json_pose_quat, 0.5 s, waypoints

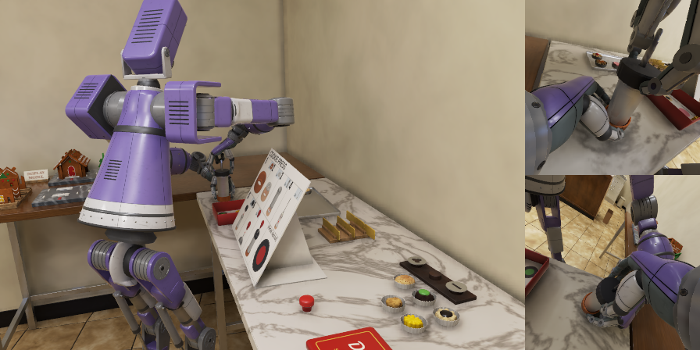R 428 -1 120, 0 0 -100, -48 87 0, 54, tips 15 12 124, 24 80 126, 6 81 125, -10 43 56. L 436 3 15, -63 -43 -65, -56 83 0, 33, tips 14 -13 124, 15 -78 125, 6 -45 63, -10 -43 55. Base. Camera -989 -925 559, 85 45 -26, 45 -89 -4
{"right": {"position": [0.428, -0.001, 0.120], "rotation": [0.001, 0.250, -0.968, 0.002], "gripper": 0.054, "thumb": [0.015, 0.012, 0.124], "index": [0.024, 0.080, 0.126], "middle": [0.006, 0.081, 0.125], "ring": [-0.010, 0.043, 0.056]}, "left": {"position": [0.436, 0.003, 0.015], "rotation": [0.401, 0.265, -0.868, 0.123], "gripper": 0.033, "thumb": [0.014, -0.013, 0.124], "index": [0.015, -0.078, 0.125], "middle": [0.006, -0.045, 0.063], "ring": [-0.010, -0.043, 0.055]}, "base": [0.000, 0.000, 0.000]}

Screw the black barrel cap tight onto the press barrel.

{"right": {"position": [0.428, 0.000, 0.120], "rotation": [-0.001, 0.174, -0.985, -0.001], "gripper": 0.064, "thumb": [0.015, 0.005, 0.124], "index": [0.024, 0.087, 0.126], "middle": [0.006, 0.087, 0.125], "ring": [-0.010, 0.042, 0.057]}, "left": {"rotation": [0.401, 0.265, -0.868, 0.124], "gripper": 0.018, "thumb": [0.016, -0.040, 0.119], "index": [0.018, -0.052, 0.119], "middle": [0.006, -0.045, 0.062]}}
